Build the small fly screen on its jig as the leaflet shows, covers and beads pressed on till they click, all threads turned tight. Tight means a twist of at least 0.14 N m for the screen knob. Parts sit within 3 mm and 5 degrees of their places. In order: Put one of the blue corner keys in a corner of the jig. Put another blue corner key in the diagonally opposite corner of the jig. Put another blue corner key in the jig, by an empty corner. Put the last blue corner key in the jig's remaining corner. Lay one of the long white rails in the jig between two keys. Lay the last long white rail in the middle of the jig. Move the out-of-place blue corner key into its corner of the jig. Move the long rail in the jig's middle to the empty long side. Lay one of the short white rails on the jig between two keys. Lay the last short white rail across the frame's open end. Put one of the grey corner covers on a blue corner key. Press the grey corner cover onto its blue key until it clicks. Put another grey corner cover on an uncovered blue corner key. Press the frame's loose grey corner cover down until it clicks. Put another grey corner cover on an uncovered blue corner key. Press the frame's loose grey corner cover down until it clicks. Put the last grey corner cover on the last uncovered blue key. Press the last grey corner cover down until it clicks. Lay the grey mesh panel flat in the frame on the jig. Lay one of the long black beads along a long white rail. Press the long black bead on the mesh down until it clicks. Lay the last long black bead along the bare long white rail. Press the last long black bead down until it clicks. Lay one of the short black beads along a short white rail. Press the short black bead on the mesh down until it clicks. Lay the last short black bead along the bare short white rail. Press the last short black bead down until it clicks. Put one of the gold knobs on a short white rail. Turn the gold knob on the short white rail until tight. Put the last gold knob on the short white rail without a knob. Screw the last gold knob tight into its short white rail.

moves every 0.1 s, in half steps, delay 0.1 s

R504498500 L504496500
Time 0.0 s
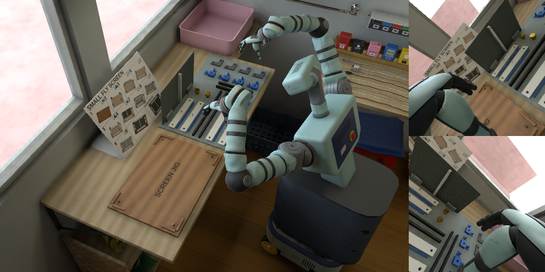C548 R552766613500600500418500557080t513490603i518589604m503590605e630748638 L513777523500600500582500443081t513510603i518411604m503410605e532781454

hold
R502498496496500502500
R500502488488500504500
R500506480480500506500e500508510
R500508474472500506500e504508510
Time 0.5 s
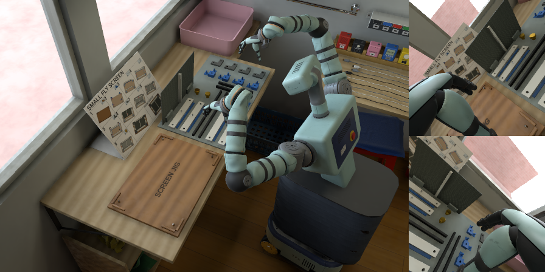C548 R551767611499600496418501558080t513490603i518589604m503590605e630749639 L513777523500600500582500443081t513510603i518411604m503410605e532781454

R502508464464500508500e504512516
R502508454454502508500e502518520
R506504442444506506500e504520522
R510498434434508504500e506522524
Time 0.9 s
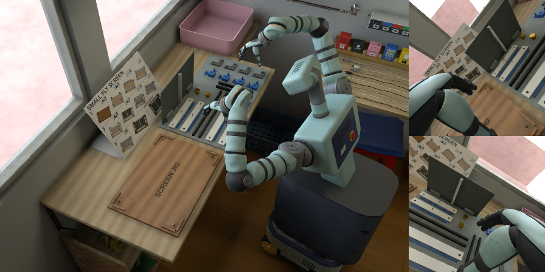C548 R551769604494596474418510557080t513490603i518589604m503590605e631751642 L513777523500600500582500443081t513510603i518411604m503410605e532781453

R514486430422512502500e510524528
R522474424410516496500e512528530
R528460426400520486500e514530530
R530444434390522476500e516532530
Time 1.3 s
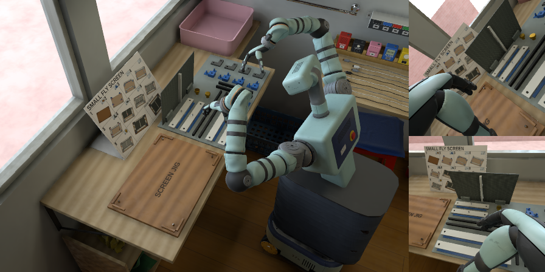C548 R553766585487564424423542548080t513490603i518589604m503590605e634755648 L513777523500600500582500443081t513510603i518411604m503410605e532781453

R532428448382526467500e522532532
R532416466376526453500e522534532
R528408490368524443500e524536530
R518406518362524435500
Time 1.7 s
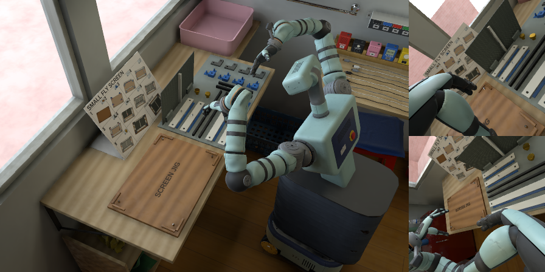C548 R558749573475488404446584503080t513490603i518589604m503590605e639761654 L513777523500600500582500443081t513510603i518411604m503410605e532781453

R506408548360522429500
R496420576358518427500
R488438600356518427500
R481464620358518429500
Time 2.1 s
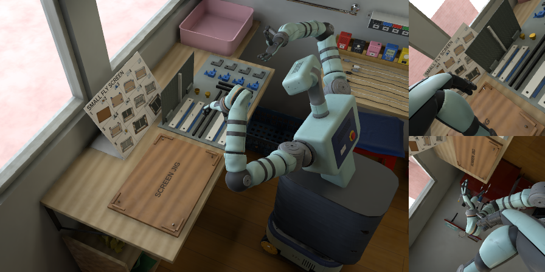C548 R558729584437433460483562423080t513490603i518589604m503590605e646768659 L513777523500600500582500443081t513510603i518411604m503410605e532782454

R479496630360520433500
R483530632364522433500e522536518
R493558626370526435500e522532514
R506584610378530439500e524526510
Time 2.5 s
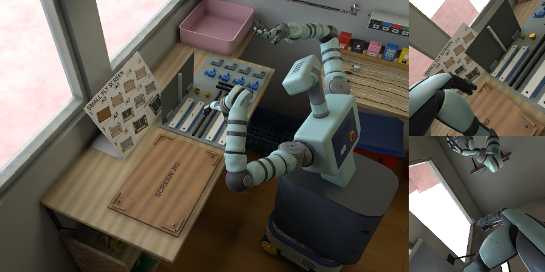C548 R553729614408473529479470407080t513490603i518589604m503590605e652775663 L513777523500600500582500443081t513510603i518411604m503410605e532781453

R518604592386532441500e526526510 L502498500
R534610572396534442500e524520506
R548614554408538442500e526518506
R560610540420538444500e520518504
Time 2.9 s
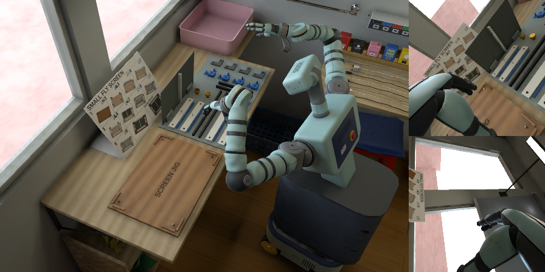C548 R556753635422548541439429465080t513490603i518589604m503590605e659780665 L513777523500600500582500443081t513510603i518411604m503410605e532781453

R568600526432538448500e520514502
R572588516444538452500e518508500
R574574510454536454500e516506500
R574562504464532458500e514506500
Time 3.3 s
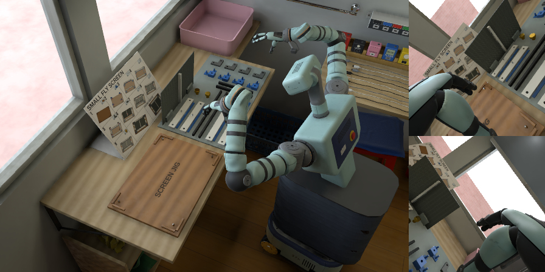C548 R571777641458588521413454519080t513490603i518589604m503590605e665783665 L513777523500600500582500443081t513510603i518411604m503410605e532782454

R568550502474528464500e508510502
R560538502480524468500e506508502
R552530502486520474500e508504500
R544522500490514478500e504504500
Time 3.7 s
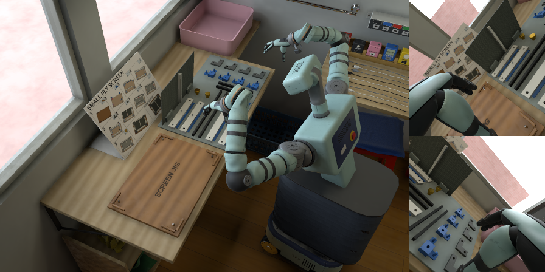C548 R585789641483598507412482543080t513490603i518589604m503590605e669784665 L513777523500600500582500443081t513510603i518411604m503410605e532781454

R536514498492510482500e498506502
R524508500496508488500
R514502500
R506498500500502498500
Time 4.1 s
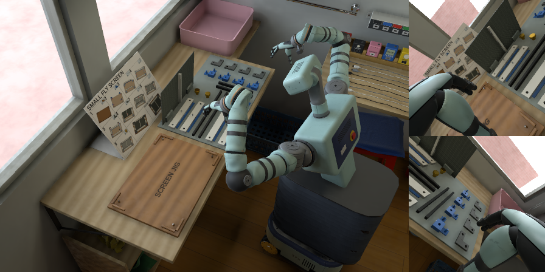C548 R594794641498600500415498553080t513490603i518589604m503590605e671784664 L513777523500600500582500443081t513510603i518411604m503410605e532781454

hold
R502498498
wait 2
R502498500 L502498500
Le500498498
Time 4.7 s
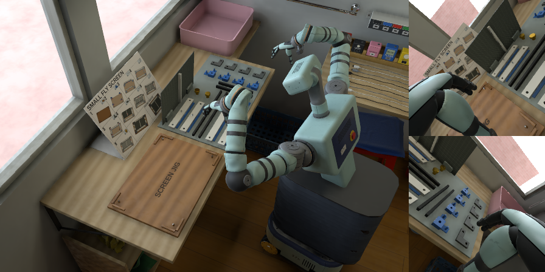C548 R595794641500600500416500554080t513490603i518589604m503590605e671784664 L513777523500600500582500443081t513510603i518411604m503410605e532781454

L502498498e506490494
R502498498e502492500 L502498498e510486490
Re502490500 Le510484488
Re506486498 Le514478486
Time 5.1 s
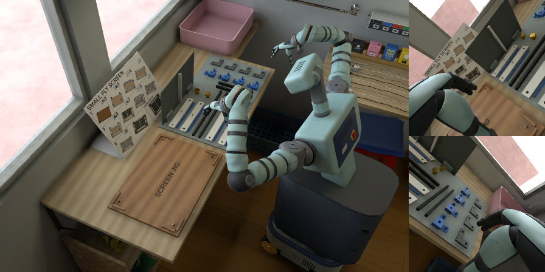C548 R595794641500600500416500554080t513490603i518589604m503590605e672782664 L513777523500600500582500443081t513510603i518411604m503410605e534779452

Re510482496 Le520472482
Re510480496 Le522468480
Re510478496 Le522462480
Re510476496 Le524456480
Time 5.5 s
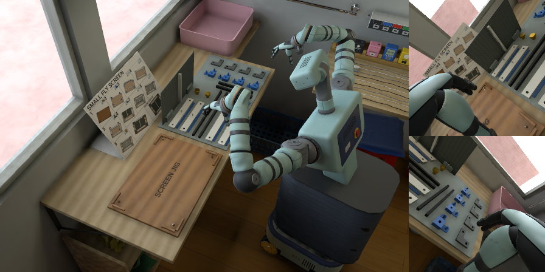C548 R595795641500600500416500554080t513490603i518589604m503590605e675778663 L513777523500600500582500443081t513510603i518411604m503410605e539773447

R502500500e510476496 L502500500e522456482
Re510476496 Le520454484
Re508476496 Le518454484
Re506476496 Le514456486
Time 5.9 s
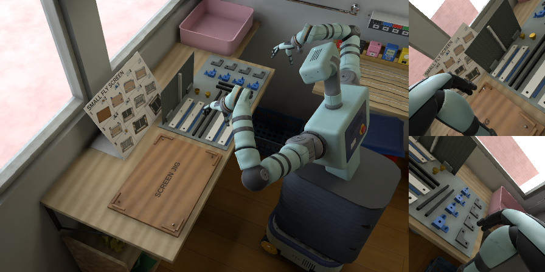C548 R595794641500600500416500554080t513490603i518589604m503590605e679772661 L513777523500600500582500443081t513510603i518411604m503410605e545763442

R502500498e506478496 Le510460490
R502500498500500500500e504480496 Le506466492
Re504484496 L502498498e502470494
Re504484496 Le502468494
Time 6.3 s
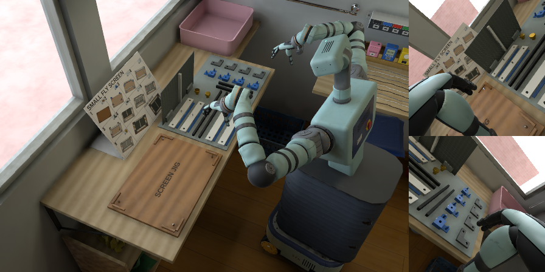C548 R595795641500600500416500554080t513490603i518589604m503590605e681767660 L513777523500600500582500443081t513510603i518411604m503410605e548753439

Re504482494 Le500470496
Re504484494 Le498472496
Re504486494 Le498474498
R502496500e504488494 Le498476498
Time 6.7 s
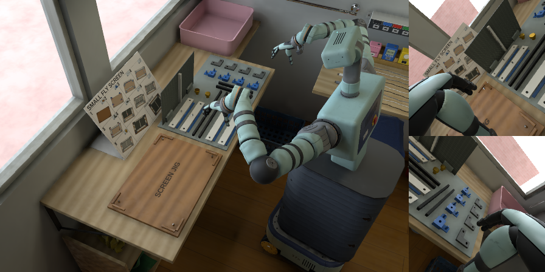C548 R595795641500600500416500554080t513490603i518589604m503590605e682762659 L513777523500600500582500443081t513510603i518411604m503410605e549746438

Re502488494 Le498480500
Re502490494 Le498484500
Re502492494 Le496486500
R502496498e502488492 Le498484500
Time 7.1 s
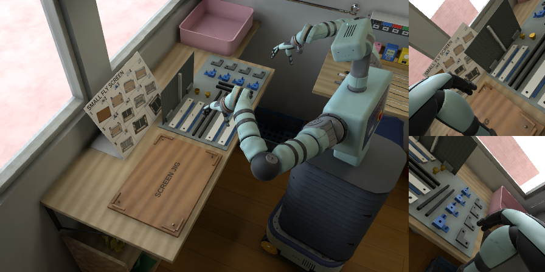C548 R595795641500600500416500554080t513490603i518589604m503590605e683759657 L513777523500600500582500443081t513510603i518411604m503410605e549740437

Re502488492 L504496498e498484500
Re502490492 Le498486500
R502496498e502490492 L502496498e498486502
Re502490490 Le498486502
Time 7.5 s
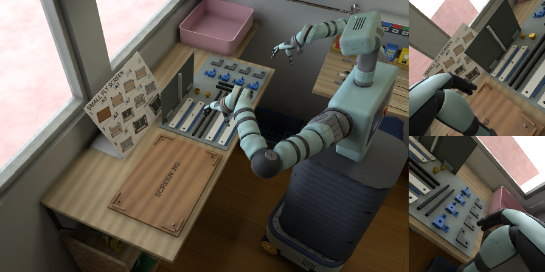C548 R595795641500600500416500554080t513490603i518589604m503590605e684756656 L513777523500600500582500443081t513510603i518411604m503410605e549737437

R502496500e502490492 L502496500e498488502
Re502492494 Le498492502
Re500496496 Le498496502
hold
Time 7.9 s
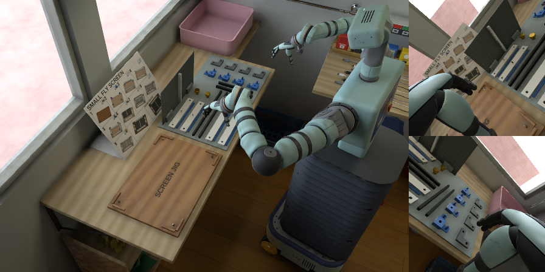C548 R595795641500600500416500554080t513490603i518589604m503590605e685754654 L513777523500600500582500443081t513510603i518411604m503410605e549734437

Re500498498 L502494500e500498502
hold
hold
hold
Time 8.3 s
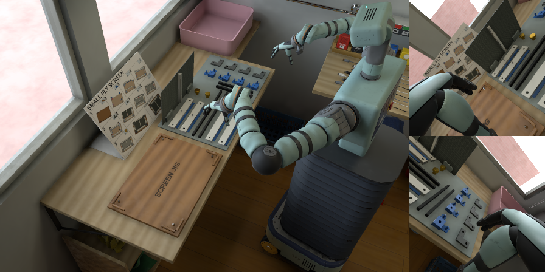C548 R595794641500600500416500554080t513490603i518589604m503590605e685753653 L513777523500600500582500443081t513510603i518411604m503410605e549733437

hold
hold
L502496498
R496500500500492500500t500505501i500495501m500494500 L502508506
R488510498502476500500t500511501i500489501m500489500 L502526520502500502500
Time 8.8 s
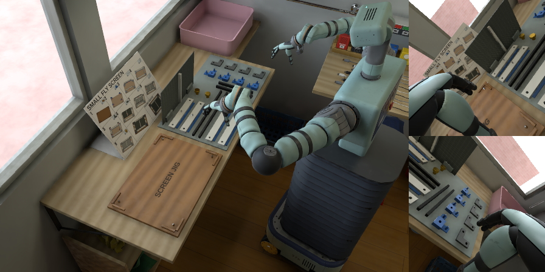C548 R595795641500600500416500554080t513490603i518589604m503590605e685754654 L513777523500600500582500443081t513510603i518411604m503410605e549733437

R482518498502466500500t500511501i500488501m500488500 L500548534504500504500
R478520500502462500500t500512500i500489500m500488500 L498568546504500506500
R478520500502462500500t500511500i500490500m500489500 L496578552504500506500
R480520498502464500500t500513500i500492500m500496500 L498580556504500506500
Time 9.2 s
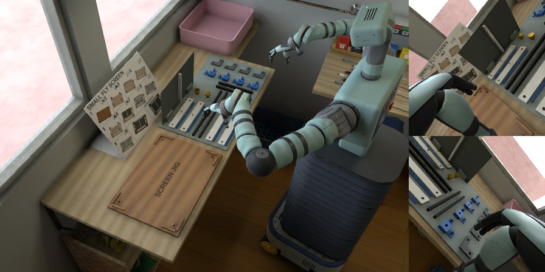C548 R591798641501600501406500534062t513502605i518576606m503577605e685757653 L513788530497600502582503443081t513510603i518411604m503410605e545743442

R480520498502464500500t500501500i500499500m500499500 L500576552504500506500
R480518498504462500500t500503500i500498500m500498500 L500566544504500506500
R480518498502462502500t501520496i500486498m500491499 L500552534504500506500
R480520498502462502500t500501500i500499500m500498500 L500538526504500504500
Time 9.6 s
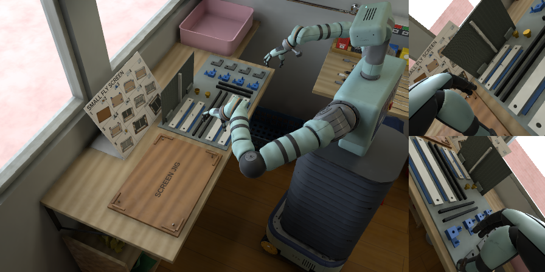C548 R586804641501600503400500506048t513509605i518570606m503572605e681760652 L512805542494600504582508443081t513510603i518411604m503410605e542758452

R480520498504462500500t500496500m500499500 L502522516
R480520498504462500500m500502500 L502508506502500502500
R480520498502464502500m500501500
R480518498502464502500
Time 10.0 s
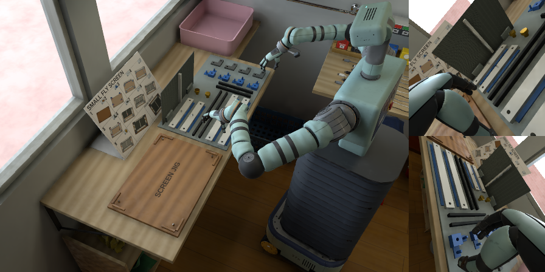C548 R581809641499600505403500477043t513512604i518568606m503568605e677763652 L512811546492599506581510443081t513510603i518411604m503410605e542764455

R480518498504462502500
R480520498504462502500
R480520498502462502500
R480520498502462502500
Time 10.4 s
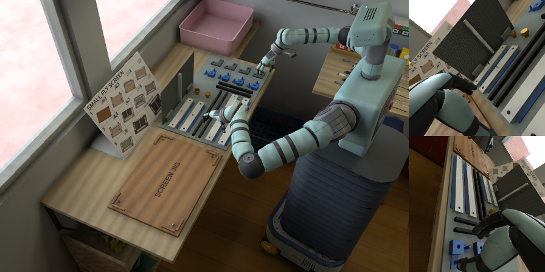C548 R576814641497600506413500451045t513510604i518569606m503569605e670768650 L512811546492599506581511443081t513510603i518411604m503410605e542764455

R482522498504464502500
R482522498504464502500
R482522498502462502500
R484522498502462502500
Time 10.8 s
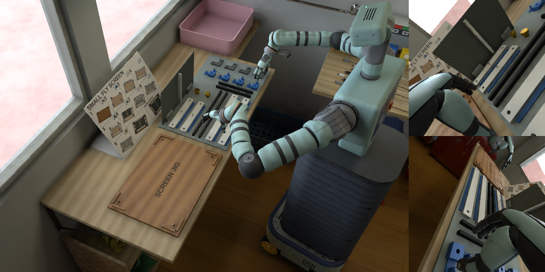C548 R571820640493600506430500428045t513510604i518569606m503569605e660771647 L512811546492599506581511443081t513510603i518411604m503410605e542764455

R488524500502470502500
R492528500502482502500
R496522500502492500500
R500508498502496500500
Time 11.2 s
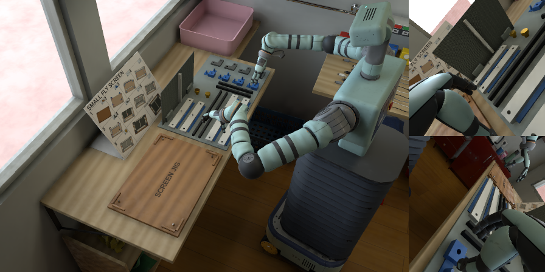C548 R568826640491599505448499414045t513510604i518569606m503569605e652774642 L511811546492599506581510443081t513510603i518411604m503410605e542764455

R502498498
hold
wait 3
R502494500 L502494500
hold
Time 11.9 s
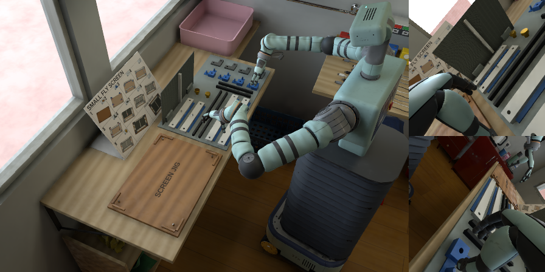C548 R568828640491599505450500413045t513510604i518569606m503569605e651774642 L512811546492599506581510443081t513510603i518411604m503410605e542764455

R504494498
L502496498
hold
R502500498
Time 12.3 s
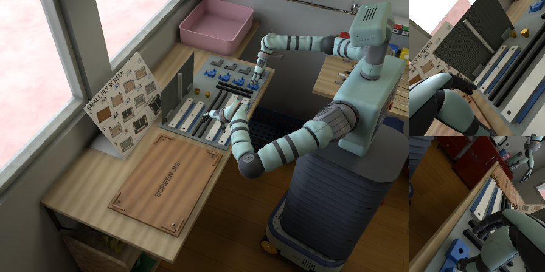C548 R568827640491599505450500413045t513510604i518569606m503569605e651774642 L512811546492599506581511443081t513510603i518411604m503410605e542764455

R500512498
R500524498
R502530498
R502530498
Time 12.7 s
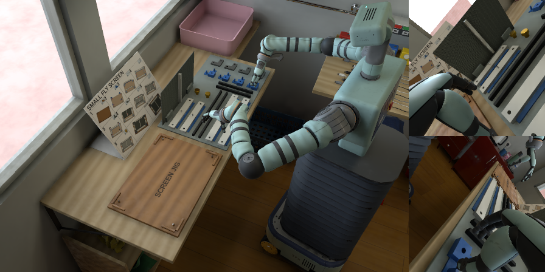C548 R568830640491599505450500413045t513510604i518569606m503569605e650776641 L512811546492599506581511443081t513510603i518411604m503410605e542764455

R502524498
R502516498
R502506498
hold
